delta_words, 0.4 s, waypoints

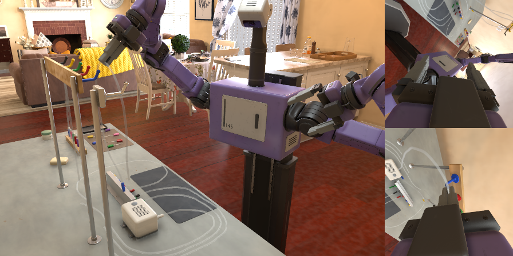R -239 129 888, -58 71 -39, -59 -70 -40, 5. L 302 271 827, -63 54 56, -59 -80 11, 94. Base. Camera 674, 0 35 94, 100 0 0

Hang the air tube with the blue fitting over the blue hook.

R left 34 down 14 near 43 tipaway 0 close 5 L away 1 B500500500
